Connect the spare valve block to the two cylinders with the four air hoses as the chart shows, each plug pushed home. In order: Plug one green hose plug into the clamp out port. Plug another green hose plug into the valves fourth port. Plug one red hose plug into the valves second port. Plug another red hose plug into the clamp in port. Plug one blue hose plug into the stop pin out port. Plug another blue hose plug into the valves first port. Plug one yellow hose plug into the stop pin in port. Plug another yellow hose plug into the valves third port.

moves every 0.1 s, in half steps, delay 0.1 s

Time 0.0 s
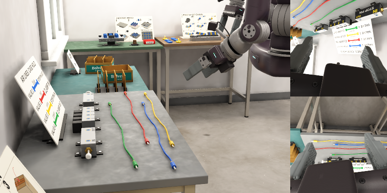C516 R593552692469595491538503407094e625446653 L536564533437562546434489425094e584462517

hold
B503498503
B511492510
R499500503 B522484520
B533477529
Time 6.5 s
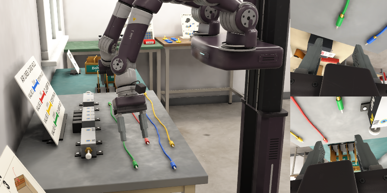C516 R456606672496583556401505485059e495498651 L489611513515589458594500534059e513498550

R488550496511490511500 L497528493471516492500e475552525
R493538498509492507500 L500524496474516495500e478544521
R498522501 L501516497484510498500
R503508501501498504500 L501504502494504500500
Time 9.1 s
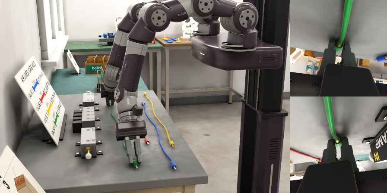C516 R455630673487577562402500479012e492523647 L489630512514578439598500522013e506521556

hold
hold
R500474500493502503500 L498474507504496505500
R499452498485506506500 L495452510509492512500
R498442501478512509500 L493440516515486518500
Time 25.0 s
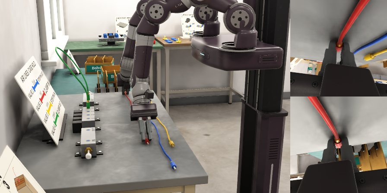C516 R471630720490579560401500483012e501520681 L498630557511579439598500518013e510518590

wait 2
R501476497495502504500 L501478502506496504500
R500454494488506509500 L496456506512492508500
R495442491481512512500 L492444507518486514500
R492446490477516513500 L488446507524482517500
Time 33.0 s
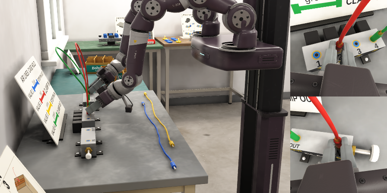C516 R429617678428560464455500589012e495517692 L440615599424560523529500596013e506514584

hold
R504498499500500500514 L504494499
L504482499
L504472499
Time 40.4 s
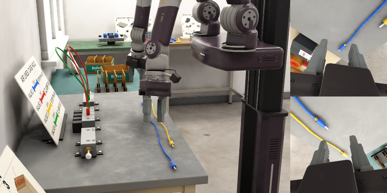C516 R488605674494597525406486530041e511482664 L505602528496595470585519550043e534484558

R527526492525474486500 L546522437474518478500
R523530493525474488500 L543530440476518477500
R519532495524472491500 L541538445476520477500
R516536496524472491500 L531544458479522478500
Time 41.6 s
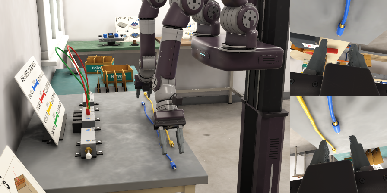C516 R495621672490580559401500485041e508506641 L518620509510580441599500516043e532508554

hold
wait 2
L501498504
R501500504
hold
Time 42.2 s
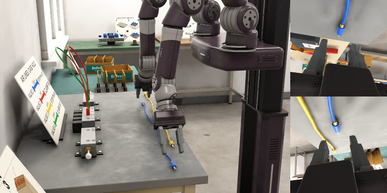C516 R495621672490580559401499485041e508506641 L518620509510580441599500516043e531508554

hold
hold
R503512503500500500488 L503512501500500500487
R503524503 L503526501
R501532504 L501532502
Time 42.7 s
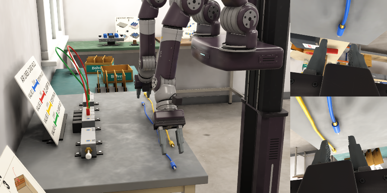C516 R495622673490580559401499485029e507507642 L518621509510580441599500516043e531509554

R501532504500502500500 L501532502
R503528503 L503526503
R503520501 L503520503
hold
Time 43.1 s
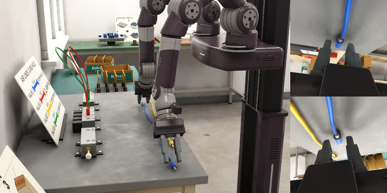C516 R495629673491580560401500486029e506514641 L518628509510580441599499516030e530516553

R503502501 L501502502
hold
R501500502500500500470 L503498501500500500470
hold
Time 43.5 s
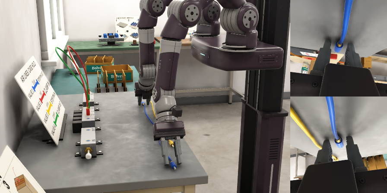C516 R495630673491580560401500486029e506515641 L518630509510580441599500516030e530517553

hold
R503498501
hold
hold
L501498502
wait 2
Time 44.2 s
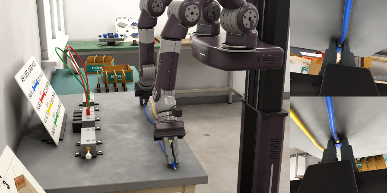C516 R495630673491580560401500486012e506515641 L518630509510580441599499516012e530517553

R499476498494504502500 L499478503502498506500
R496454495486510503500 L496456506506494510500
R493444492481518505500 L490448508512488515500
R488444492478524509500 L486450508515484518500
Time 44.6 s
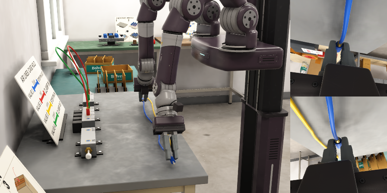C516 R494624672492583555400497490012e507509643 L517624510507582444598504519012e531512553

R482446492476526509500 L480456504517482521500
R480452493474526510500 L479462502517482521500
R478458493475526512500 L479468502517482521500
R478460493475526512500 L477470502517482521500
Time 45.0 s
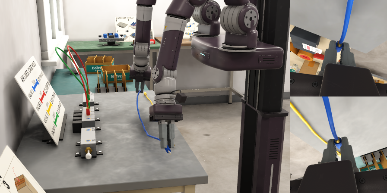C516 R490613670495592540401490510012e508494651 L513616511501589454593516532012e535502552

R478460493475526512500 L477472502517482521500
R477460492475526512500 L477472502517480521500
R477464492475524514500 L475474503518480523500
R477466492475524514500 L475476503518482523500
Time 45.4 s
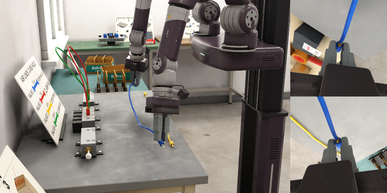C516 R485605668492597524406485531012e510484658 L508610511492593465584525547012e537495549

R477466492473524515500 L475478503518482525500
R477466492473524515500 L475478503518480525500
R477468492475522514500 L474478504518480525500
R477470490476522516500 L474478504518480525500
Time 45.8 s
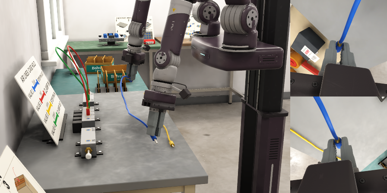C516 R480598665484598508415482550012e513477664 L502606511479594475571532562012e539490546

R476474488474522516500 L472480505521482526500
R475474486476520516500 L474480504521482526500
R475476486476520516500 L472480506521480526500
R476478483476520516500 L471482507521480526500
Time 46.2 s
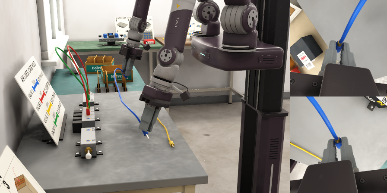C516 R474593662473596494427484566012e515473668 L496602512464592485555534576012e539487542

R475480480476518516500 L469484510520480524500
R475482473478516515500 L468486517520480524500
R471484460478512515500 L463486525521482526500
R469484441477508518500 L456486536524486527500
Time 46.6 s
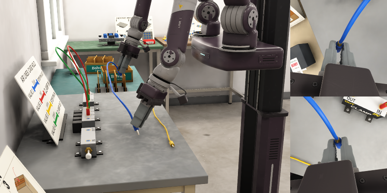C516 R468589657461591483438488577012e516472669 L489599515450586491537530588012e540486540

R469486420477504518500 L449488552525490525500
R469488403478500519500 L444492567524492523500
R471494393479494519500 L444494576522496519500
R474496390482492515500 L447496579519500516500
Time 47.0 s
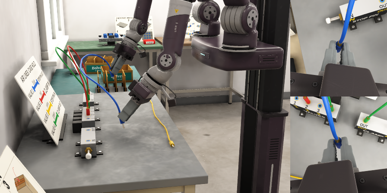C516 R461586639449581471441492581012e516475663 L477597526436577500525520595012e537489542

R477498387484490515500 L448496580517502515500
R478500388484490515500 L448498580516502513500
R476506389482492515500 L447500579515502511500
R474512394484494515500 L446504577513502512500
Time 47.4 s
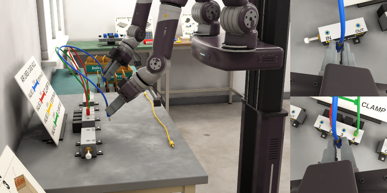C516 R455587616443571459437495578012e514481652 L465597542429570509523511597012e530492549

R470524400484498515500 L444506571514500514500
R467536410484502513500 L445510562513498512500
R468552433487508510500 L448518544513494510500
R470562456490510506500 L457524527509492507500
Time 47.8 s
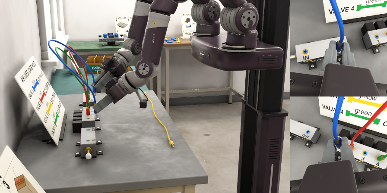C516 R447593596437561452438498579012e511493640 L453599555423562515521503598012e523498555

R477562475493508503500 L470530516506492504500
R485556484496506501500 L479532512503494503500
R493546492 L490534508
R499536496 L498530505500500500500
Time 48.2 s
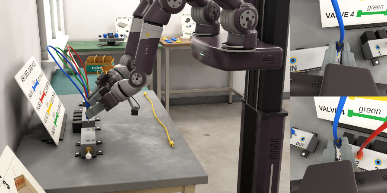C516 R442606590433558453443500582012e507509634 L446606558420559514516499599012e519507558

R502522499 L501518504
hold
R503498503
hold
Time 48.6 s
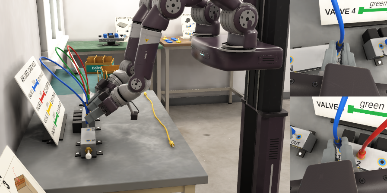C516 R442610589433558453443500582012e506514633 L446609558421559514516499599012e517511558

hold
hold
hold
hold
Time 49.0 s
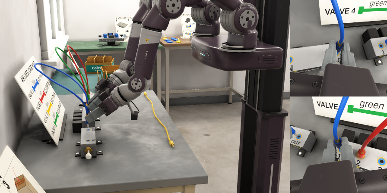C516 R442610590433558453443500582012e506514633 L446609558421559514516499599012e517511558

hold
hold
hold
hold
hold
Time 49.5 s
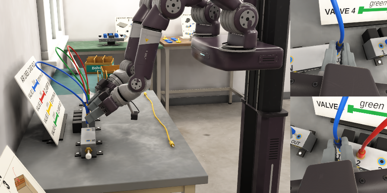C516 R442610590433558453443500582012e506514633 L446609558421559514516499599012e517511558

hold
hold
hold
hold
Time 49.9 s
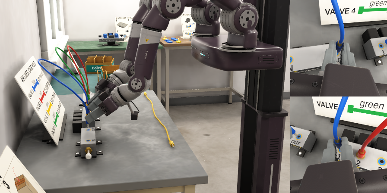C516 R442610590433558453443500582012e506514633 L446609558421559514516499599012e517511558

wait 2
R501502504 L503502501501500502500
R501506504 L503506501500500504500
R501508504 L503506501500500504500
R503506503 L501506502
R503506503 L501506502
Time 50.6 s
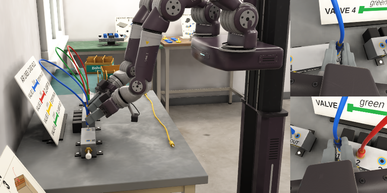C516 R442611590433558453443500582012e506515633 L446610558419558514516499599012e517513558

R503508501 L503508501
R501510502 L503508501
R501510502 L503508501
L503506503
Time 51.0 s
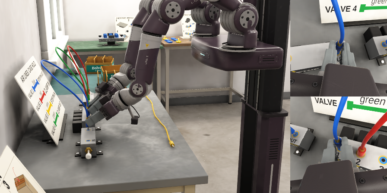C516 R442613590433558453443500582012e506517633 L446612558419557514516499599012e517515558

hold
hold
hold
hold
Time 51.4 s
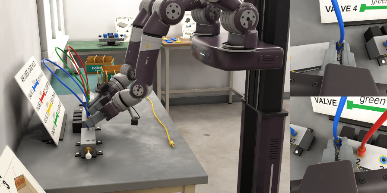C516 R442614590433557453443500582012e506518633 L446613558419557514516499599012e517516558

hold
R503512501 L503512501
R503520503 L503520503
R503526503 L503524503
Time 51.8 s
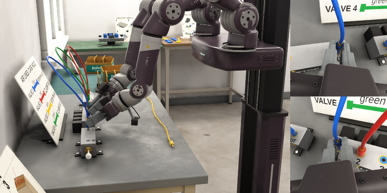C516 R442614590433557453443500582012e506519633 L446613558419557514516499599012e517516558

R506526504 L505526502
R506528504 L505528502
R507530506 L507528502
hold
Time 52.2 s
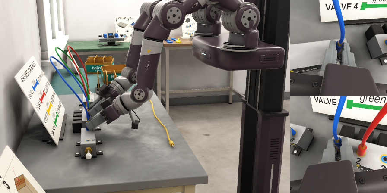C516 R442616590431554452443500582012e506522633 L446616558417555514516500599013e516520557

R508524505
R506512504e508500503 L505512502
R506504504e510494505 L503504503
R503498503 L503498501
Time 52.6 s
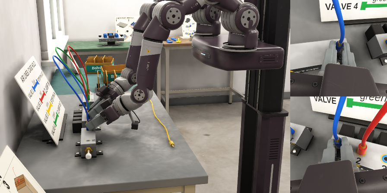C516 R442617590432555452443500582012e506522633 L446616558418555514517500599012e517520557

R503494503 L503494501
L503496501
R505498502 L503498503
hold
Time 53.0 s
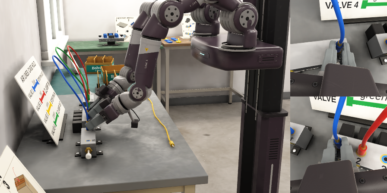C516 R442617590433558453443500582012e507521634 L446616558419557514517499599012e517518558

hold
hold
hold
hold
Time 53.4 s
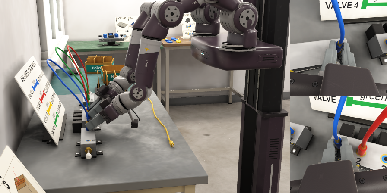C516 R442617590433557453443500582012e507521634 L446616558419557514516499599012e517518558

hold
hold
hold
R503498503499500498514 L503498501500502500514
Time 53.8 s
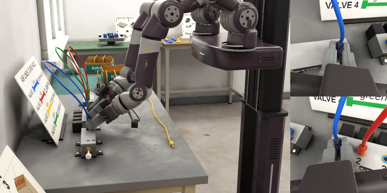C516 R442617590433557453443500582012e507521634 L446616558419557514516499599012e517518558

hold
L501498502500500500500
hold
L501498502
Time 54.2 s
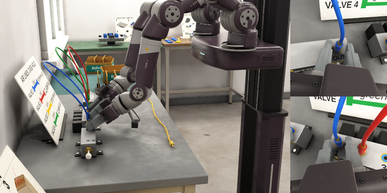C516 R442617590433558453443501582026e507521634 L446616558419557514517499599026e517518557

R514488509502498499500 L517488500499500498500
R532472522505498496500 L537474496499500496500
R550452534510492492500 L554464494495504487500
R559440541518482486500 L564462492489508476500
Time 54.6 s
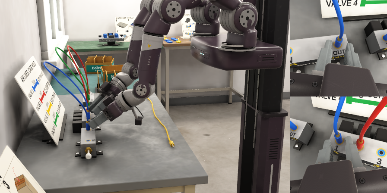C516 R446613593435560454442500581026e508516635 L450613557421559514517499599026e518514557

R562432549524476484500 L570464492483512468500
R559428557527476485500 L572468491482512466500
R554438573529478487500 L570474492482514466500
R549454593533480485500 L570478492481514469504
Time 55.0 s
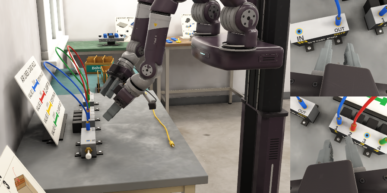C516 R459598604449574456429493570026e512495641 L465606555437577512525506597026e523498557

R543472606533484485500 L571482494479516469500
R541482615535486484504 L571484496479516469505
R538490618537486485500 L571488496478516470500
R536492619538486487500 L569490495478518470500
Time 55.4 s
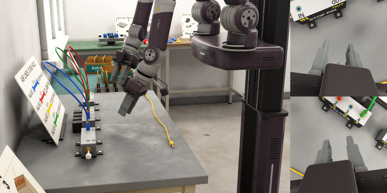C516 R467593626462587470421485559030e515480652 L480602554456590506538512592033e527487558

R535496617538486487500 L567492495478520470500
R533498614538488487505 L565494496478518472505
R531500612539488489500 L562498495479520474500
R533502612539488489500 L563500497476522473500
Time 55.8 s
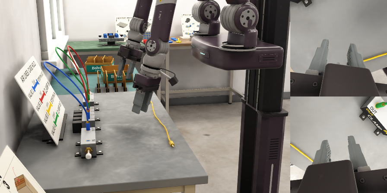C516 R474592650471595491414479545035e517474660 L493601553475597497553517583038e530480562

R533506607539488489500 L559502496477520475500
R534508605538486487505 L555504498477522475504
R535512602537486485500 L552508497479522474500
R535516600537486485500 L550512496479524474500
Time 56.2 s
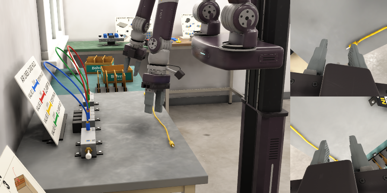C516 R481594672479597513408476530040e522475667 L505602552491598484568518571042e532479567

R533522597537486485500 L546518497480524476500
R536526593537484484503 L542518497481524478500e478522521
R540534592534484482500 L538522498481524478500
R539542588532482483500 L532526498481526479500
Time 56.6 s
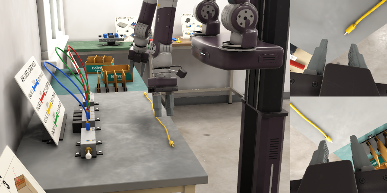C516 R488599692487593535403482514043e522481671 L514605552505595470582513555042e529483571

R536548582530482484500 L527530498479528480500
R535552574528482485500 L523532498480528482500
R530554561525482486500 L516534498481528484500
R524554546521482488500 L512534498481528484500
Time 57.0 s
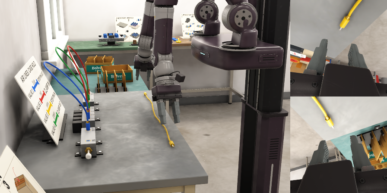C516 R495610709493586551400492498043e520493676 L519612551511589455593507536042e524492577

R515548528516482492500 L508534499482528486500
R508540514510484494500e481544505 L504532500483528489500
R505526507507488497500 L502522499489520494500
L502508499495508498500
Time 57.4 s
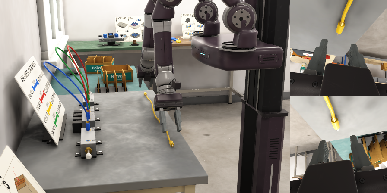C516 R497620715492581558401500486043e516505678 L520620551509581442599500516042e521503584

hold
hold
hold
hold
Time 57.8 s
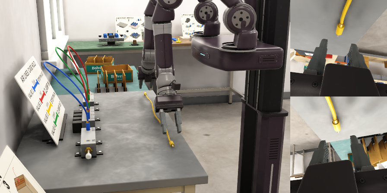C516 R497621715491580559401500485043e516506678 L520620551509580441599500515042e521505585

R502500499
L501500497
hold
hold
hold
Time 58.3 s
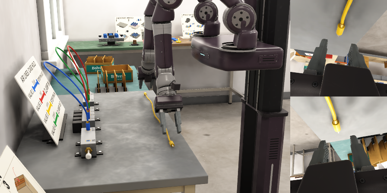C516 R497621715491580559401500485043e516507678 L520620551509580441599500515042e521505585

R502512499500502500486 L500512500500500500487
R501524497 L501526502
R501532497 L501534502
R501532497 L500534500
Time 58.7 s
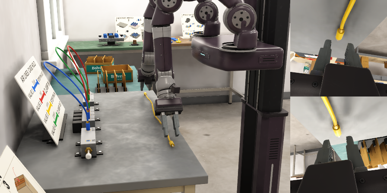C516 R497625714492580559401500486029e515509678 L520624551509580441599500515029e520508585

R504526499 L502528499
R504520499 L504520500
L503510501
hold
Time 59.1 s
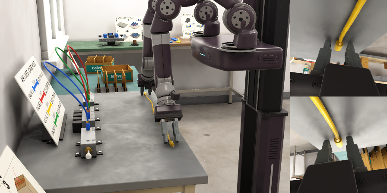C516 R497630714492580559401500486029e514515678 L520630551509580441599500515029e519514586

R502498499
R502500499500500500470 L502498499500500500471
hold
hold
